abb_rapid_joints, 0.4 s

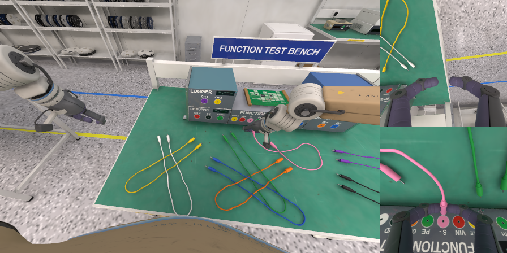R joints 97 33 -115 100 -57 -25 65, 505 -253 895, 47 -1 -88, 2 100 0, 7, tips 0 -12 130, 0 12 131. L joints 142 62 -127 128 -74 9 56, 367 372 1043, 29 -3 -96, 10 99 0, 19, tips 0 18 130, 0 -17 130. Torso joints 518. Base. Camera 97 8 1383, 64 6 -77, 10 -99 0
T_ROB_R: MoveAbsJ [96.9,33.1,-114.6,100.0,-56.6,-24.9,64.9], vmax, fine, tool0;
T_ROB_R: g_MoveTo 6.9;
T_ROB_R: Set_thumb [0.0,-11.8,129.9];
T_ROB_R: Set_index [0.0,11.7,130.7];
T_ROB_L: MoveAbsJ [142.1,62.3,-127.4,127.8,-74.0,8.8,56.2], vmax, fine, tool0;
T_ROB_L: g_MoveTo 18.6;
T_ROB_L: Set_thumb [0.0,18.2,129.9];
T_ROB_L: Set_index [0.0,-17.0,130.4];
Set_torso [517.7];
Set_base [0.0,0.0,0.0];

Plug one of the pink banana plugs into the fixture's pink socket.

T_ROB_R: MoveAbsJ [97.0,30.5,-115.2,91.8,-54.2,-21.0,60.6], vmax, fine, tool0;
T_ROB_R: g_MoveTo 0.0;
T_ROB_R: Set_thumb [0.0,-3.6,126.2];
T_ROB_R: Set_index [0.0,-4.2,120.6];
T_ROB_L: g_MoveTo 18.5;
T_ROB_L: Set_thumb [0.0,17.9,129.7];
T_ROB_L: Set_index [0.0,-17.3,130.6];
Set_base [0.0,-0.1,0.0];
